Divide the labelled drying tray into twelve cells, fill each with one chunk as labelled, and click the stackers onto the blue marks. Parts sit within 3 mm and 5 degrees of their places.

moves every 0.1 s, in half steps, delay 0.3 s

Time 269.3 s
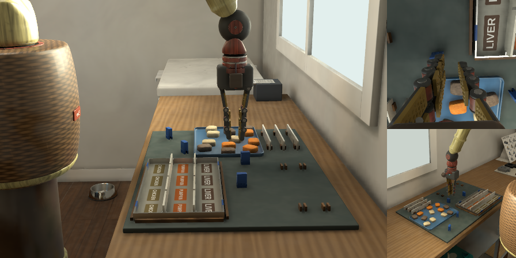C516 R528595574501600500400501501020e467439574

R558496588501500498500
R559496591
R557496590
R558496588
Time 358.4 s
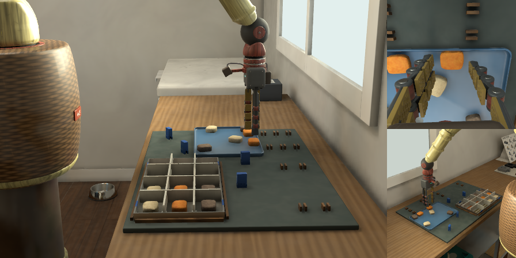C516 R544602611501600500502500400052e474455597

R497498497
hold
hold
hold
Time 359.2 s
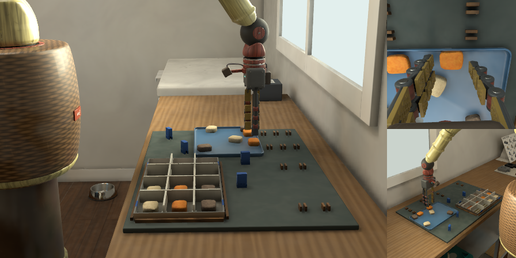C516 R544602611501600500502500400052e474455597

R497512497
R496502498
hold
hold
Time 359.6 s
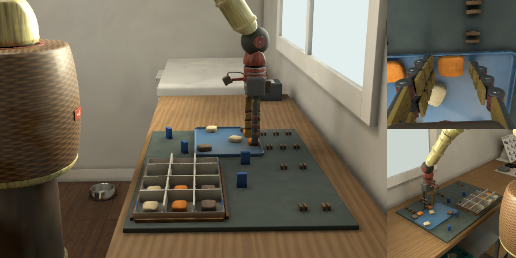C516 R544609611501600500499500400052e476460597

R499498497
hold
hold
hold
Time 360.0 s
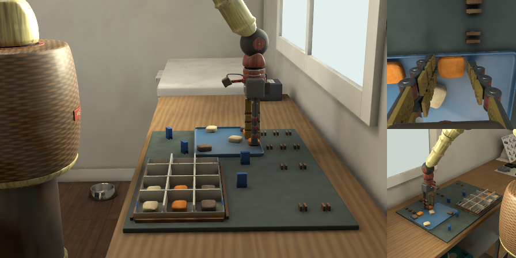C516 R544610611501600500499500400043e476461597

R495470496
R490442487
R473434462
R448452434
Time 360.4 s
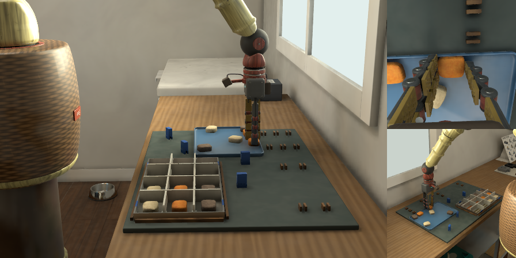C516 R544609611501600500499500400040e476461597

R436474416
R436488411
R433496412
R433498412
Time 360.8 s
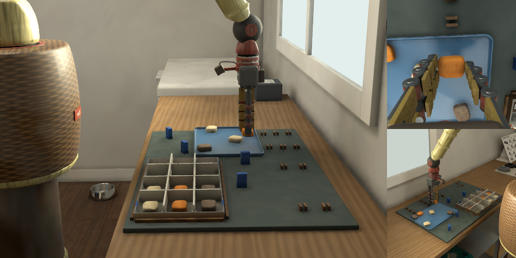C516 R537599601502600500499500400040e472449593

R432496411
R432496411
R432496410
R432496410
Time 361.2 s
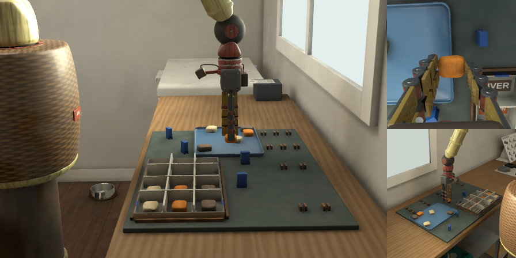C516 R523598582502600500499500400040e467441582

R432496411
R433496412
R434498410
R435500413
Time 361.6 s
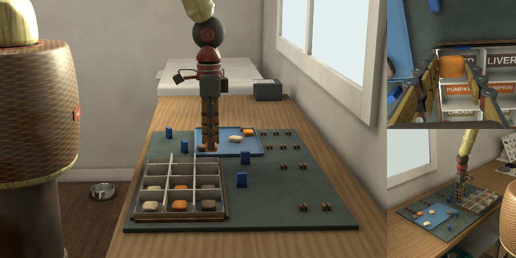C516 R509598563502600500499500400040e462436570

R447506431
R462512453
R482508477
hold
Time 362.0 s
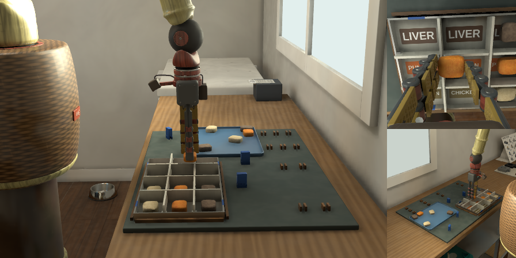C516 R495599545502600500499500400040e456433557

hold
hold
hold
hold
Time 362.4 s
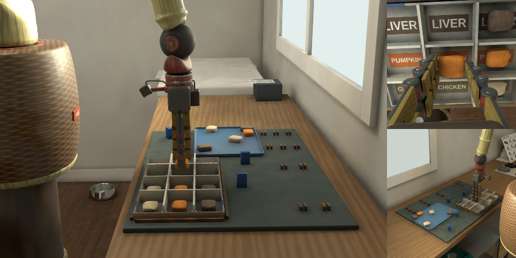C516 R492601540501600500499500400040e455434552

hold
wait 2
R497520501
R496542500
R496544500
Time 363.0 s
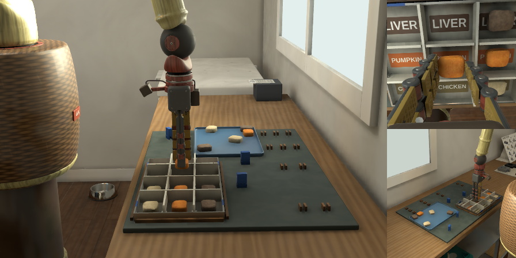C516 R492601540501600500499500400040e455434552

R498528499500500500504
R497514501
hold
hold
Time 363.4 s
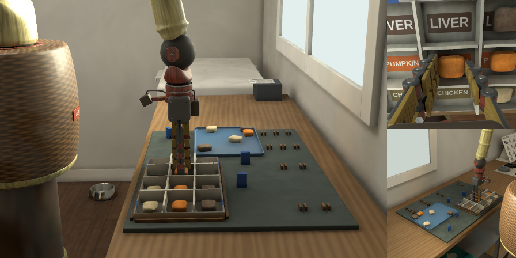C516 R492608540501600500499500400040e458440551

hold
R500498500
hold
hold
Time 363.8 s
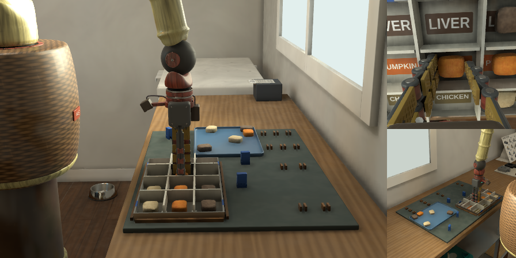C516 R491610540501600500499500400044e459442551

hold
hold
R497470501501500498508
R501446507500496500500
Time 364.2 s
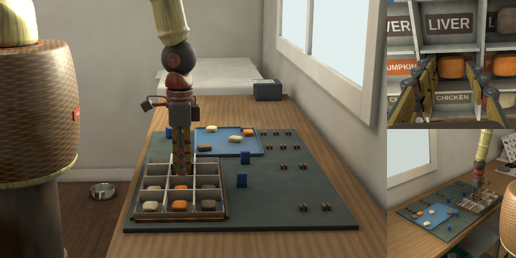C516 R492610540501600500499500400044e459442551

R516444533500486500500
R529464565500472500500
R539482585500466500500
R542492588500464500500
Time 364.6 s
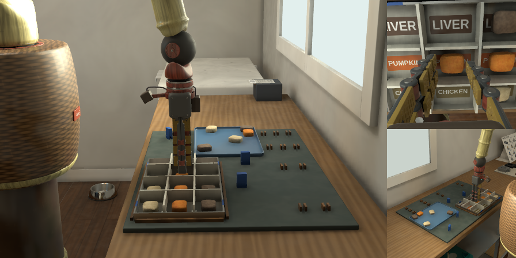C516 R492603541501600500502500400044e457438552

R542498588500464500500
R541496586500464500500
R539496585502464501500
R541496586503464499500
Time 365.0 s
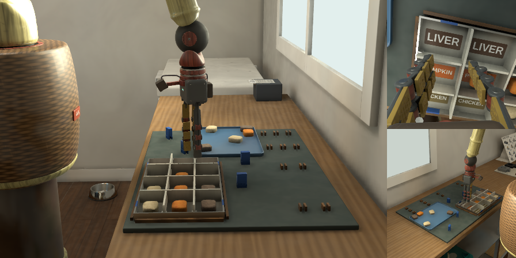C516 R501600559501600499526499403052e459435564

R541498586503464499500
R542498584503464499500
R542498584500464500500
R542496584500464500500
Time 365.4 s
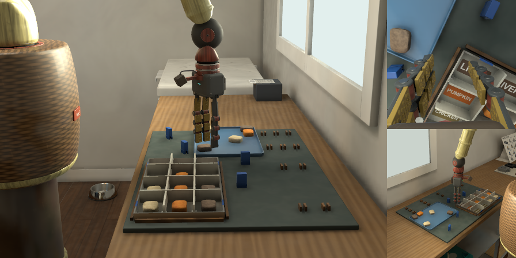C516 R510600578501600500551499414052e463437576

R541496586503464499500
R541496586503464499500
R540498583503464499500
R539500580501466498500
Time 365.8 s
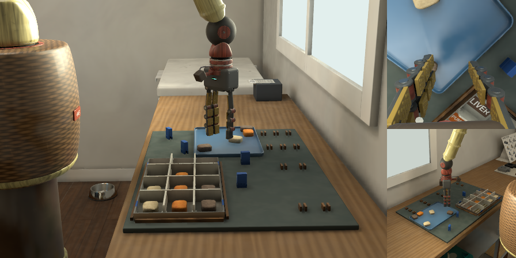C516 R520600596500600499572499431052e466441588

R531506564501474498500
R520512544501484498500
R509510519503492499500
hold
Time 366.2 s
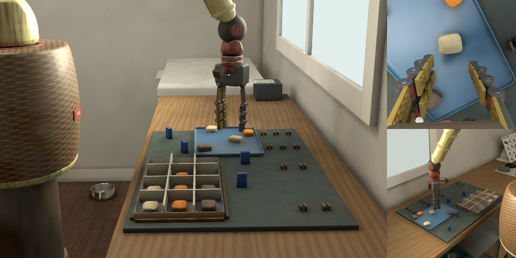C516 R529601616501600499588499453052e469447601

R499494497
hold
R498500499500500500500
R500516500500496500500
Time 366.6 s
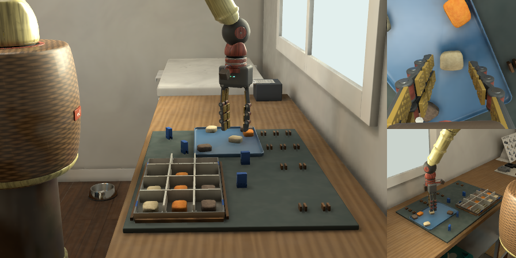C516 R531603618501600500590499456052e470450602

R500532500500494500500
R498532499500494500500
R499524497500498500485
R499510497501500498500
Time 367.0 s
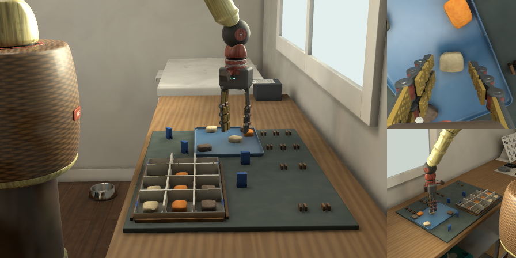C516 R531605619501600500591500458052e470451603

R496504498
R496498498
hold
hold
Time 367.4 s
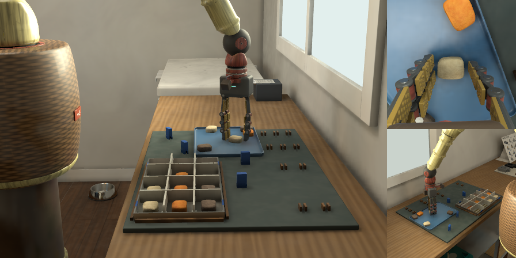C516 R532610619501600500591499459049e472456603

hold
hold
hold
hold
hold
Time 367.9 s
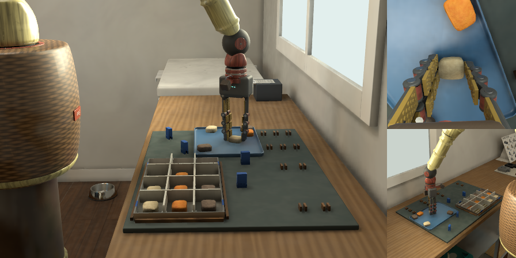C516 R531610619501600500591499459039e472456603

R497496497
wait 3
R497468497500502500500
R491444490500508500500
R477436464500518500500
R452452435500528500500
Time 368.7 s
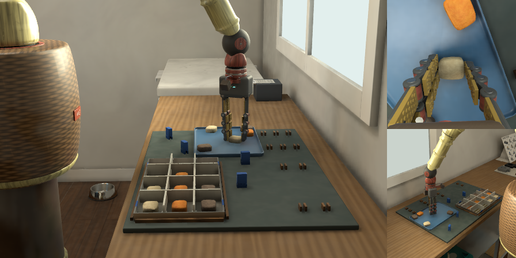C516 R531610618501600500591499459039e472456603

R442472418500534500500
R440488413500536500500
R438498412499534502500
R437498414499534502500
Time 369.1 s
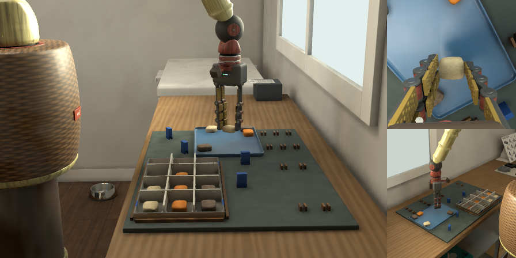C516 R525599609502600500584499445039e467444598

R437496414500534500500
R435496413500534500500
R436496411499534502500
R436496411499534502500
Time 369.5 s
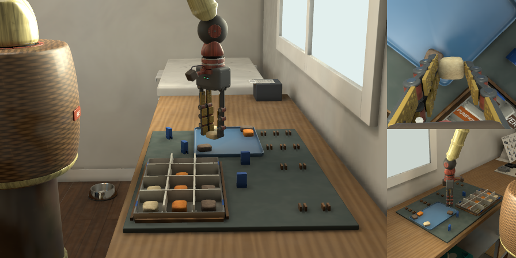C516 R512599591501600500567500426039e463438587

R438496412500534500500
R437496414497534501500
R438496412497534501500
R438498412499534502500
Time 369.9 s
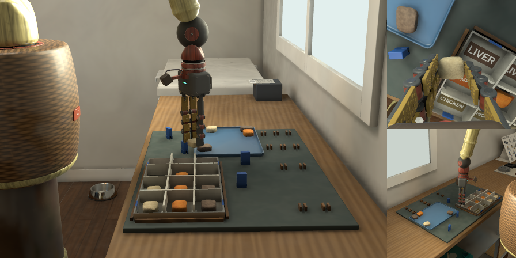C516 R498599572501600501546500411039e459434575

R437498414500534500500
R440500417498534499500
R451506433497526501500
R465512454499516502500
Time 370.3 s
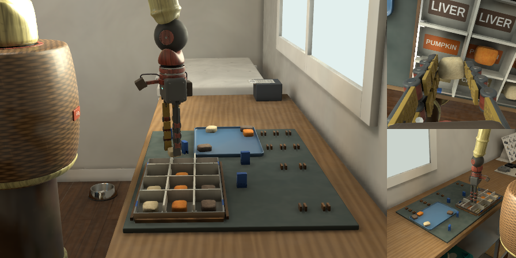C516 R485599553501600501522500402039e454431562

R484510478
R494502493
hold
hold
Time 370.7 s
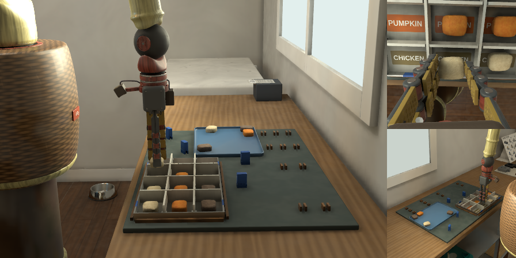C516 R476601541501600500505500400039e450431551

hold
hold
R499498502
hold
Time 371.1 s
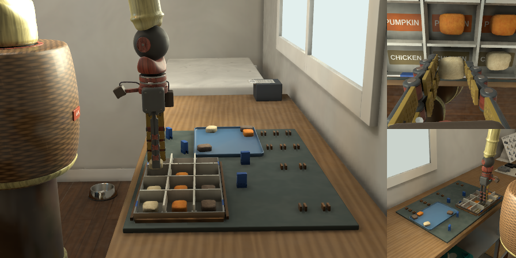C516 R476601540501600500505500400039e450432550

hold
R499496502
hold
R497500501
R496520500500502500500
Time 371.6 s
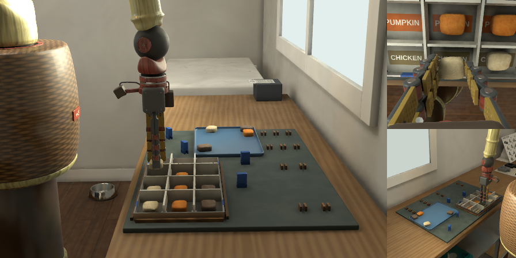C516 R476601541501600500506500400039e450432550

R496540500
R498542499
R500530500499500497506
R498514499
R497504501
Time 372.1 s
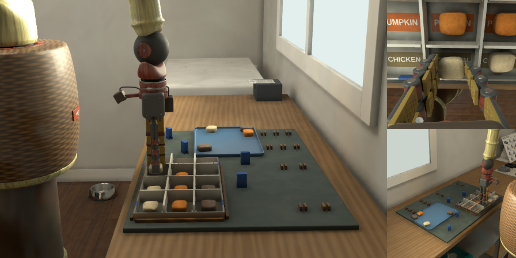C516 R476606541500600500505500400039e453436549

hold
hold
hold
hold
